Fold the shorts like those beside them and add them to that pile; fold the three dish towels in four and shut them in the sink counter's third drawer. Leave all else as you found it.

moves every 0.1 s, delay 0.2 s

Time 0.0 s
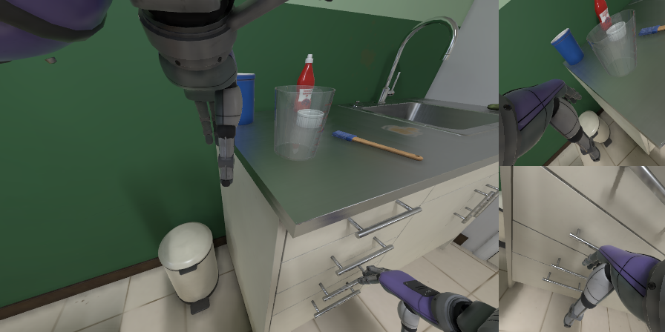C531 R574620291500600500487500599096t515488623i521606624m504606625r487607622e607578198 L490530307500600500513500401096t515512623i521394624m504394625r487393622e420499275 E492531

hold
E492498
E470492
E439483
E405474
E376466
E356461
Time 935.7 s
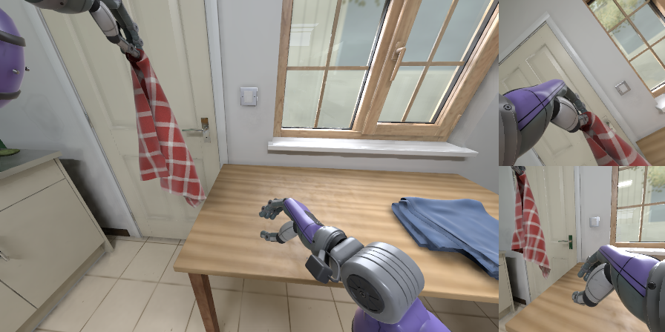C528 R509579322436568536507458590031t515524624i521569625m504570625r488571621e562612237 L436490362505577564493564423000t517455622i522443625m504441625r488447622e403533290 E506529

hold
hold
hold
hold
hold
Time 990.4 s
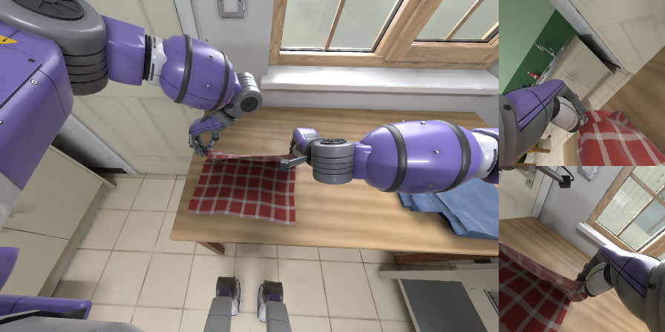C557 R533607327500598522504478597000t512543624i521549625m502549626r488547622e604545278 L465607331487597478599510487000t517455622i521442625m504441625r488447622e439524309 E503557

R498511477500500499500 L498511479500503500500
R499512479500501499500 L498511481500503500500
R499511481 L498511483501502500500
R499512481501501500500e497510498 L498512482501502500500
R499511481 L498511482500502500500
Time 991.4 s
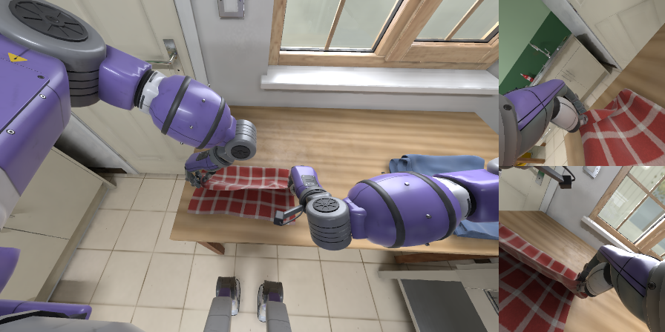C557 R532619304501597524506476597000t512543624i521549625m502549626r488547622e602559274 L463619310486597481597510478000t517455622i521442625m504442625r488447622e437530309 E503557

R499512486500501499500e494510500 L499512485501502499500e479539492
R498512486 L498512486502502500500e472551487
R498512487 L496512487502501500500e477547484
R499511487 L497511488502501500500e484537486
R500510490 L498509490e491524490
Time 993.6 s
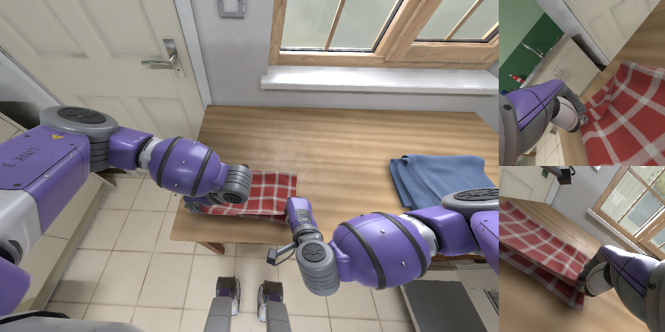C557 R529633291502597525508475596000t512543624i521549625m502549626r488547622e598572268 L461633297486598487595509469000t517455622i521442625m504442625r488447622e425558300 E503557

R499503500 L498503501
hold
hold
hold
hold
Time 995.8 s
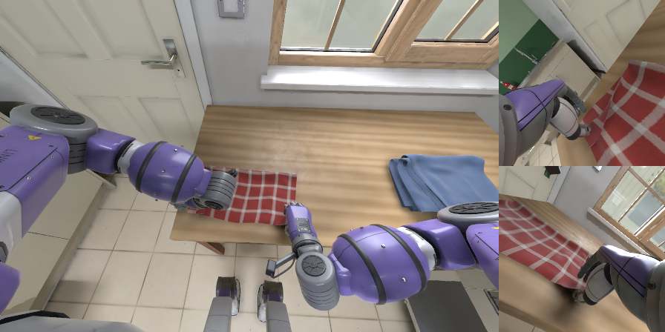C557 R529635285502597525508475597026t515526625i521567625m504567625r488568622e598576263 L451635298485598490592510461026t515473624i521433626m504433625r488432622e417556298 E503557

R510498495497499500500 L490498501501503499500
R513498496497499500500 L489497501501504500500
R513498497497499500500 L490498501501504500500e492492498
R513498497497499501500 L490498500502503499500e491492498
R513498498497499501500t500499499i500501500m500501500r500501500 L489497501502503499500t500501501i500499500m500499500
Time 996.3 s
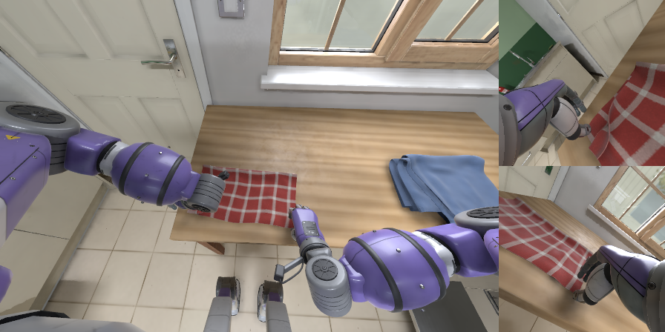C557 R534634282502598521507479598026t515526625i521567625m504567625r488568622e603572261 L445634298486599493589510456026t515473624i521433626m504433625r488432622e412553296 E503557

R515496503497499500500 L490493502501505499500
R518493508497498500500t500498500i500502500m500502500r500501500e517475494 L492489504501507499500t500502500i500499500m500498500r500499500
R521492512497498500500e519471492 L493488505501507500500i500499500
R521492513498498500500i500502500m500502500r500501500e518472489 L493488505501507500500i500499500r500498500e487491493
R521492513498498500500t500499500m500501500e517473486 L493487504502507499500t500501500i500499500m500499500e485492490
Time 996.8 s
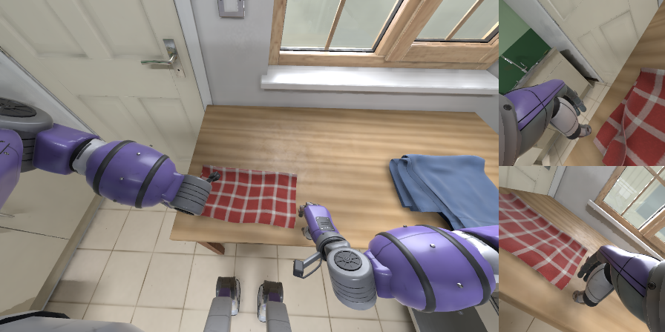C557 R542632284501599515504485599030t515525624i521569625m504569625r488569622e612561257 L441630300487599497585510448029t515475624i521431626m504431625r488431622e405547294 E503557

R519492513498498500500t500498500i500502500m500502500r500503500 L494487504502508499500t500502500i500497500m500498500r500497500e483492488
R514488518 L497485507501511499500m500498500e485490490
R510483525t501497500i500503500m500503500r500503500 L500483510501514499500t500502500m500498500e485489489
R507481527r500502500 L501483511501515499500t500503500i500498500m500497500r500498500e486488489
R506479528t500497500i500502500m500502500r500502500 L502482512502516499500e484487487
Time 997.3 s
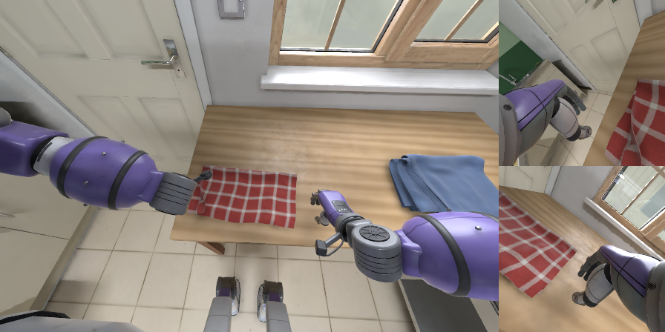C557 R551626293500599513501487599034t515522624i521572625m504572625r488572622e618549251 L439622303488599501574509434034t515477624i521428626m504429625r488428622e397542288 E503557

R507480527t500497500i500502500m500502500r500503500 L502483511501516499500t500504500i500497500m500497500r500497500e484488485
R506481525m500502500r500502500 L502484510501515499500e484490484
R504488517 L501489507501510499500e489494488
hold
hold
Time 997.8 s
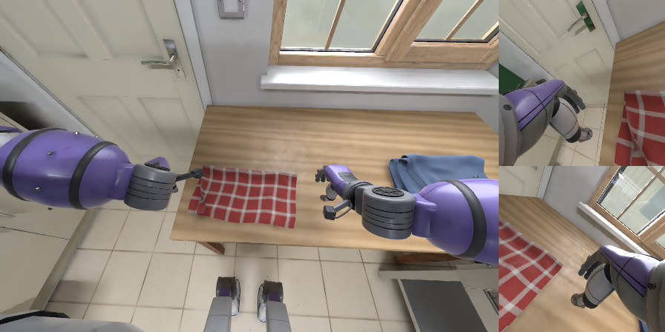C557 R554616306500599513501487599041t515519624i521575625m504575625r488576622e620542252 L440613309491599506554510417041t514482624i521425626m504425625r488424622e390537281 E503557

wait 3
L500501500
hold
L500501500
hold
hold
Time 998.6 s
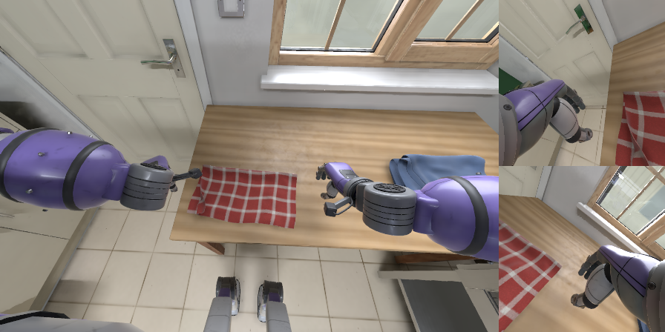C557 R554616306500599513501487599041t515519624i521575625m504575625r488576622e620542252 L440614309491599506554510417042t514482624i521425626m504425625r488424622e390537281 E503557

L510502499500501504500i500499500m500499500r500499500
L521505498500502508500t501501500
L527506498500502509500m500499500r500499500
L526506499500502509500t500502500i500499500m500499500r500499500
L525506498500503510500r500499500e542514527
L526506497500503510500i500498500m500498500r500498500e546509527
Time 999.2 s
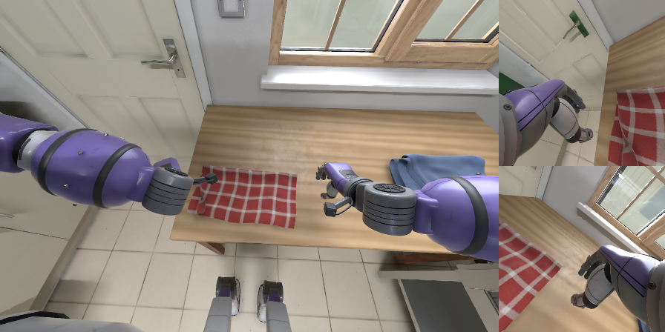C557 R554616306500599513501487599041t515519624i521575625m504575625r488576622e620542252 L447616308481598506551515415043t515482624i521424626m504424625r488424622e404543293 E503557

L526506497500502509500t500501500e553498528
L525507497500502508500i500499500r500499500e556493526
L519509497500502505500e542498515
L514512495e525507506
L511514494e517511502
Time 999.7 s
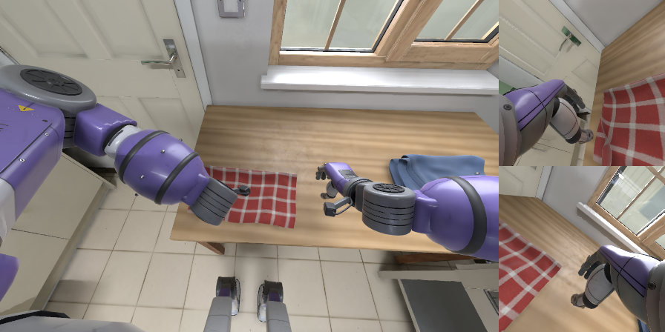C557 R554617306500599513501487599041t515519624i521575625m504575625r488576622e620542252 L460619307466594508544524413047t515484624i521422626m504422626r488422622e429544306 E503557

L510515494e515513500
L511514495500500500500e514513499
L510514495e513512499
L505513496
L500512497
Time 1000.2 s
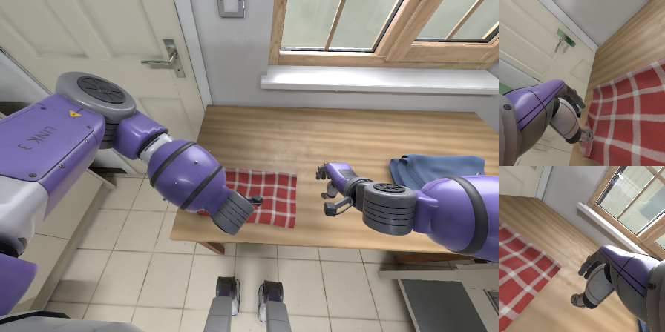C557 R554616306500599513502487599041t515519624i521575625m504575625r488576622e620542252 L467627304465593508544524413047t515484624i521422626m504422626r488422622e438551306 E503557

R500499500 L497511499
L497510499
L498506500
hold
hold
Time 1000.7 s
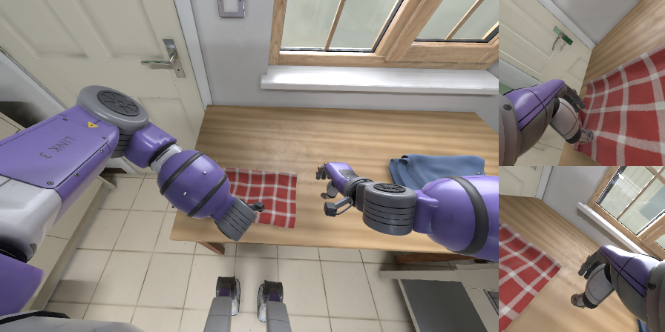C557 R554616306500599513501487599041t515519624i521575625m504575625r488576622e620542252 L466633303465593508544524413047t515484624i521422626m504422626r488422622e438554305 E503557

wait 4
L500499500
hold
hold
hold
L497501500
L494502500
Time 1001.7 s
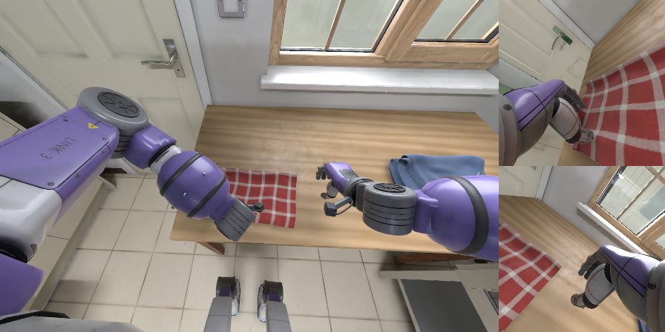C557 R554616306500599513501487599041t515519624i521575625m504575625r488576622e620542252 L466633303465593508544524413047t515484624i521422626m504422626r488422622e438554305 E503557

L492503501
L492502501
L491501500
L490500500
L490500500e494495500
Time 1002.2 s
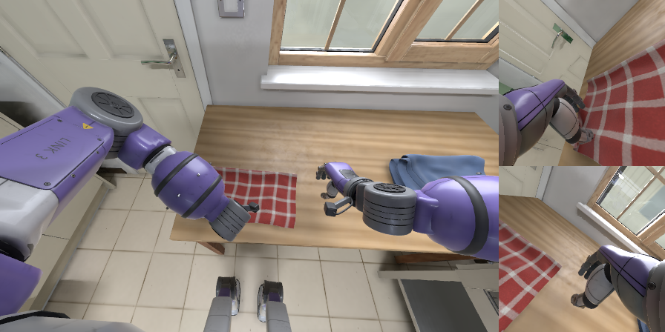C557 R554616306500599513501487599041t515519624i521575625m504575625r488576622e620542252 L462634303465593508544524413047t515484624i521422626m504422626r488422622e435554305 E503557

L490500500
L491501499
L491501499
L491501500
L492500500
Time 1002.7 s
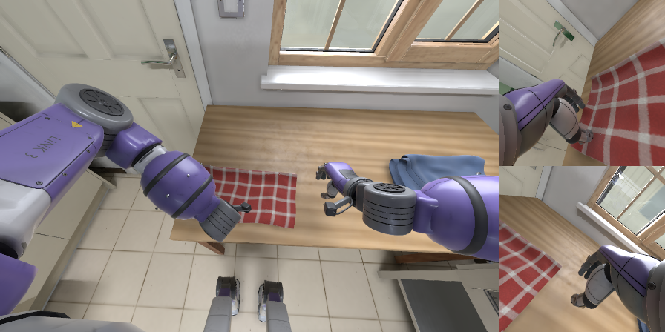C557 R554616306500599513501487599041t515519624i521575625m504575625r488576622e620542252 L457634303465593508544524413047t515484624i521422626m504422626r488422622e431552304 E503557

L493500500
L493501499
L492501499
L491501499
L492501500e488502495
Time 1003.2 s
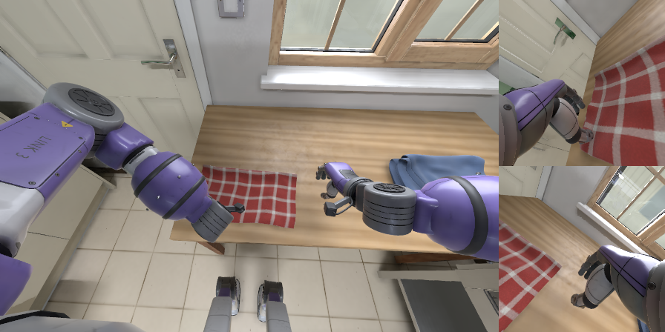C557 R554616306500599513501487599041t515519624i521575625m504575625r488576622e620542252 L453634303465593508544524413047t515484624i521422626m504422626r488422622e427551304 E503557

L492501500e486504494
L491500500e486503494
L490500500e486502494
L491500500e487502493
L491500500e487502493
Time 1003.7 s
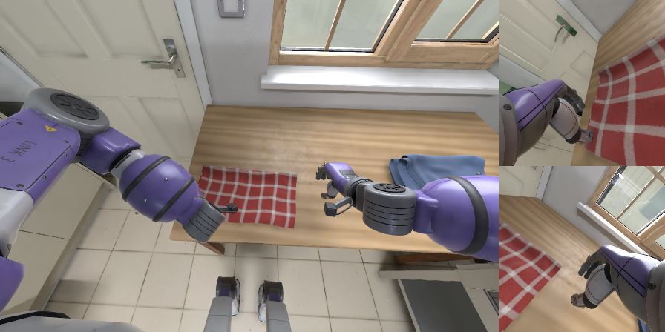C557 R554616306500599513501487599041t515519624i521575625m504575625r488576622e620542252 L448634303465593508544524413047t515484624i521422626m504422626r488422622e420552301 E503557

L490499501e486500493
L490499501e486499493
L489498501e485499492
L489496501e485498491
L490490503e482496490
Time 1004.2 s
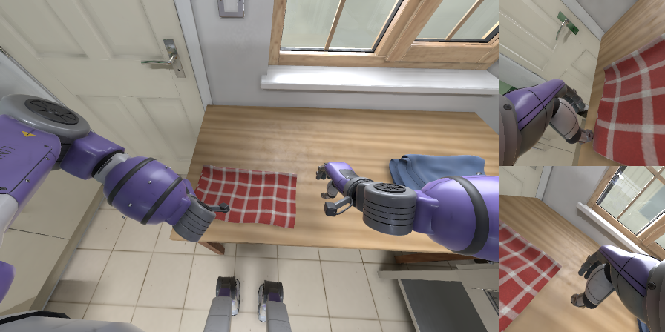C557 R554616306500599513501487599041t515519624i521575625m504575625r488576622e620542252 L443634303465593508544524413047t515484624i521422626m504422626r488422622e413552297 E503557

L492484506e481492490
L492481508e483489492
L492480509e484485493
L495483507500502497500e481486489
L497486506499504494500e476488482
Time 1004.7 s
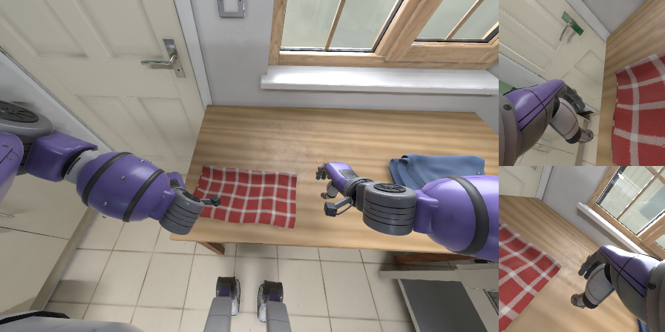C557 R554616306500599513501487599041t515519624i521575625m504575625r488576622e620542252 L438626306465593508544523413047t515484624i521422626m504422626r488422622e404547292 E503557

L498487506499505492500e472491477
L498486506500505491500e472492474
L498487506500506491500e474493471
L498486506500506492500e475492470
L497487506499505492500
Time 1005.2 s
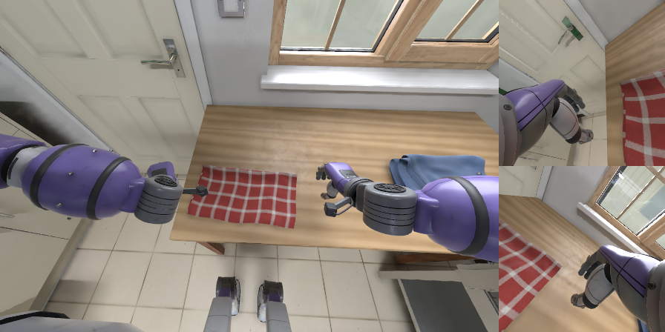C557 R554616306500599513501487599041t515519624i521575625m504575625r488576622e620542252 L438618310481598509538516409047t515484624i521422626m504422626r488422622e390542280 E503557

L497488506499505492500
L498487507500505491500
L498488505500505492500
L499492503500503495500
hold
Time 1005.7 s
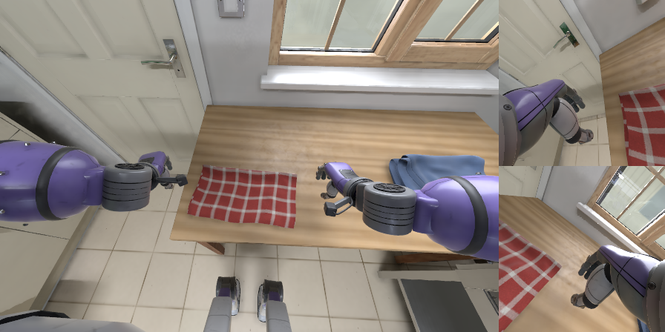C557 R554616306500599513501487599041t515519624i521575625m504575625r488576622e620542252 L437611313495599509531510406047t515484624i521422626m504422626r488422622e381537267 E503557

L500500501
hold
hold
B499501498
B498504495
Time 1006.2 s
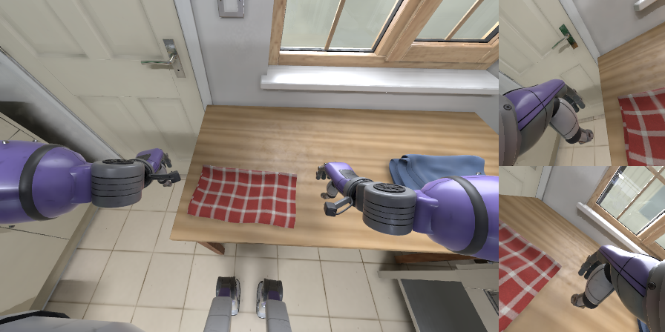C557 R554616306500599513501487599041t515519624i521575625m504575625r488576622e620542252 L437611313496599509531510405047t515484624i521422626m504422626r488422622e380536265 E503557

B497508490
B495511486
B494513482
B493516478
B492519474
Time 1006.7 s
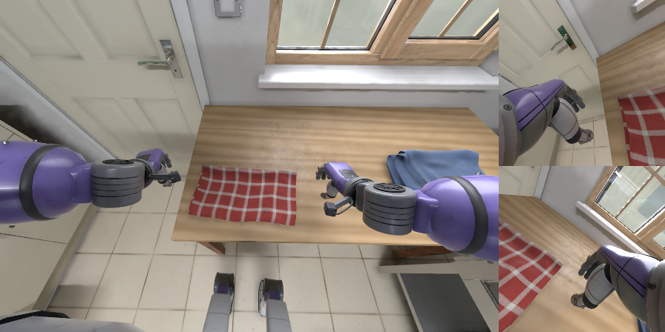C557 R554616306500599513501487599041t515519624i521575625m504575625r488576622e620542252 L437611313496599509531510406047t515484624i521422626m504422626r488422622e380536265 E503557

B491522471
B490524468
B489527465
B488529462
B487531459
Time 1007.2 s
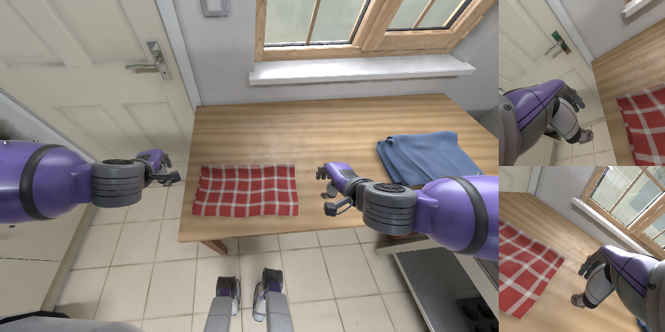C557 R554616306500599513501487599041t515519624i521575625m504575625r488576622e620542252 L437611313496599509531510406047t515484624i521422626m504422626r488422622e380536265 E503557

B486533456
B485535453
B485537451
B485538449
B484539447
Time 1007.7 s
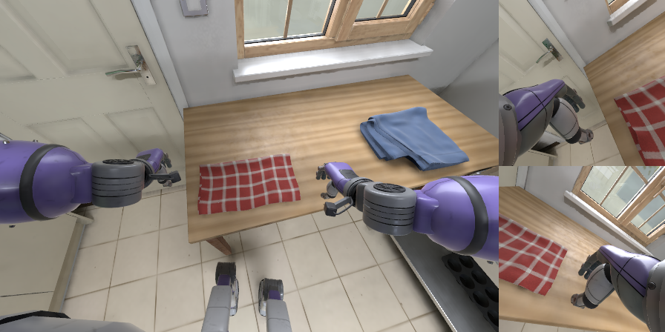C557 R554616306500599513501487599041t515519624i521575625m504575625r488576622e621542255 L437611313496599509531510406047t515484624i521422626m504422626r488422622e381536264 E503557

B484541446
B484541446
B484542445
B484541446
B484541446
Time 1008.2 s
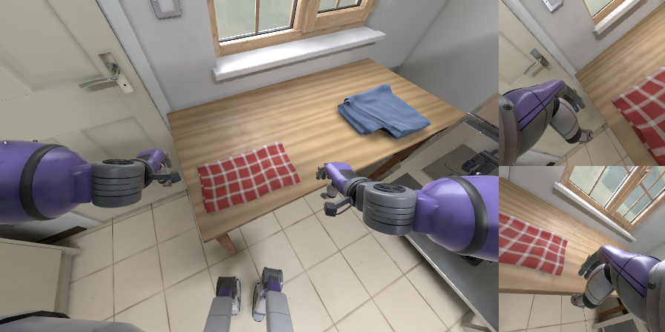C557 R554616306500599513501487599041t515519624i521575625m504575625r488576622e620542252 L437611313496599509531510406047t515484624i521422626m504422626r488422622e380536265 E503557

B483540447
B484540447
B484540447
B484539448
B485538450
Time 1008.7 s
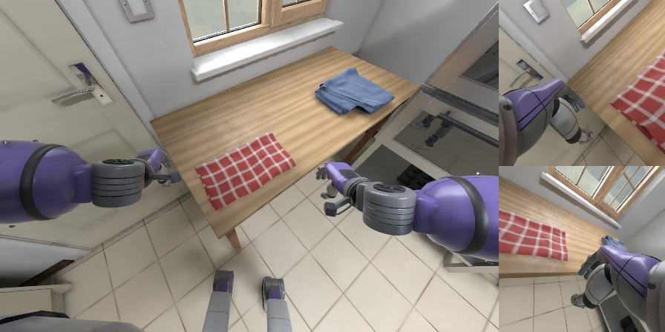C557 R554616306500599513501487599041t515519624i521575625m504575625r488576622e621542255 L437611313496599509531510406047t515484624i521422626m504422626r488422622e381536264 E503557

B485537451
L500500500 B486535454
B486533455
B487531458
B488529462
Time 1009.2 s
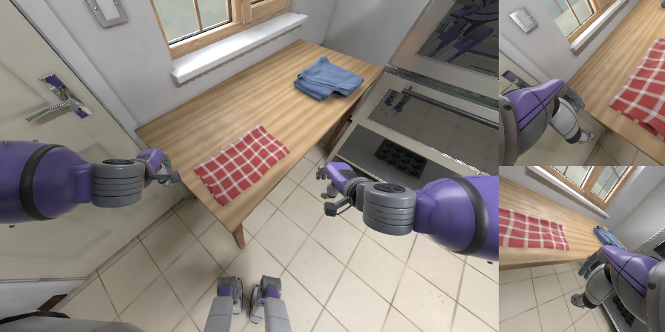C557 R554616306500599513501487599041t515519624i521575625m504575625r488576622e620542252 L437611313496599509531510406047t515484624i521422626m504422626r488422622e380536265 E503557

B489527464
B490524467
B491521471
B492519474
B493517478
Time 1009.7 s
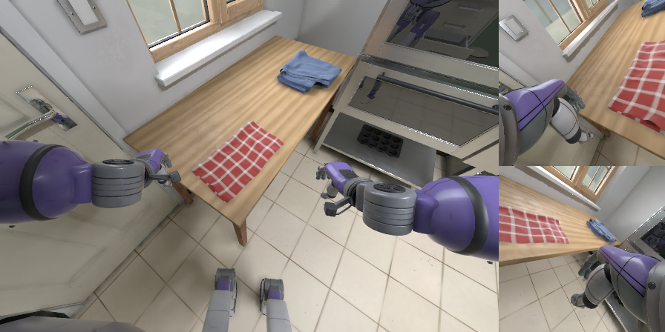C557 R554616306500599513501487599041t515519624i521575625m504575625r488576622e620542252 L437611313496599509531510406047t515484624i521422626m504422626r488422622e380536265 E503557

B494513483
B495510487
B497507491
B498504494
hold
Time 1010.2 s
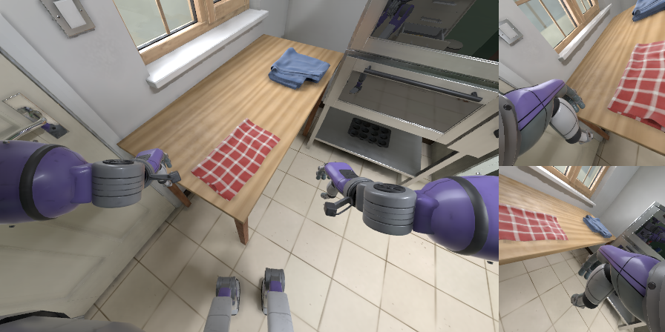C557 R554616306500599513501487599041t515519624i521575625m504575625r488576622e620542252 L437611313496599510531510406047t515484624i521422626m504422626r488422622e380536265 E503557

hold
hold
hold
hold
R493500505500502501500t500498500i500502500m500502500r500502500 L505501507500504499500t500502500i500498500m500499500r500498500
R486501510500504501500t500497500i500503500m500503500r500503500 L510503514499509499500t500503500m500498500
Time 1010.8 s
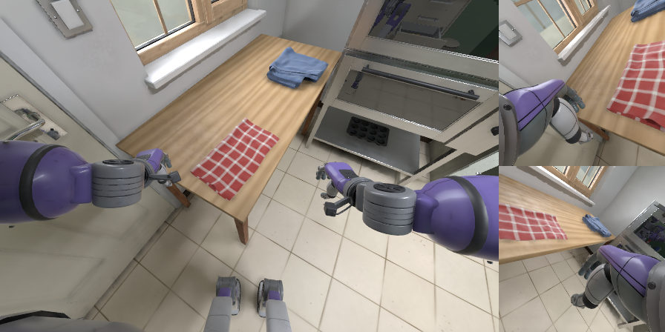C557 R554616306500599513501487599041t515519624i521575625m504575625r488576622e620542252 L437611313496599509531510406047t515484624i521422626m504422626r488422622e380536265 E503557

R482502513499505502500t500497500i500504500m500503500r500503500 L512504518498511499500i500497500m500497500r500497500
R482502513499505502500 L512504517499511499500t500502500
R483501513499504502500t500497500i500503500m500503500r500503500 L513503517499511498500t500503500i500497500m500497500r500497500
R483501512499504501500m500502500 L512503517499510498500
R482501513500505501500t500496500i500503500m500503500r500504500 L512503518499511498500t500503500i500497500m500497500r500497500
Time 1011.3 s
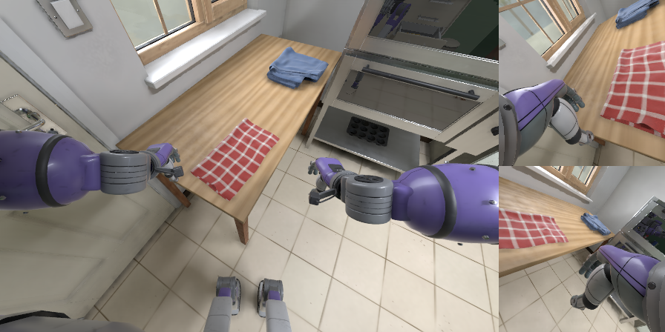C557 R547617311498599512509488599048t515516624i521579625m504578625r488579622e614547264 L443613320499600508515508402053t515487624i521419626m504419626r488419622e382536269 E503557

R482502513500505502500t500498500r500502500e483506523 L512503517499511498500
R483501513500505502500t500496500i500503500m500504500r500503500 L512503517499511499500t500503500i500497500m500497500r500497500e507495512
R483501513499505502500t500498500m500502500 L513504517499511499500
R483502512499504502500t500496500i500504500m500504500r500504500 L512503517499510498500t500503500i500497500m500497500r500497500
R483502512499504502500t500498500i500502500m500502500r500502500 L512504516499510498500
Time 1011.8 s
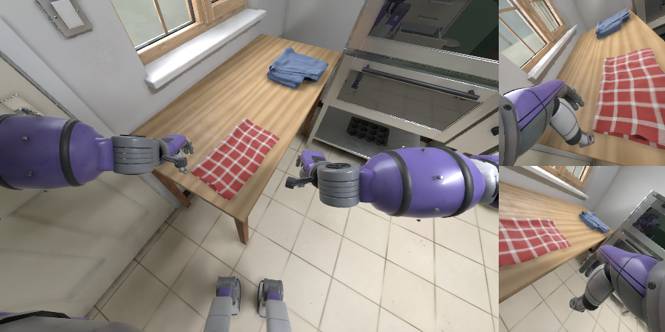C557 R536618319496599511519490598058t515511624i521583625m504583625r487584622e605550276 L450615331504600505494505400062t515491624i521415626m504415626r488414622e385534275 E503557

R483501512500505502500t500496500i500504500m500504500r500504500 L512503517499511498500t500503500i500497500m500497500r500497500
R483501513500505501500t501498500i500502500m500502500r500502500 L512503517499511499500
R483501513500504501500t501496500i500504500m500504500r500504500 L512503517499510499500t501504500i500497500m500497500r500497500
R483501512499504502500i500502500m500502500r500502500 L512504517499510498500
R483502512499505502500t500496500i500504500m500504500r500504500e482503514 L512504517499510498500t500503500i500497500m500497500r500497500
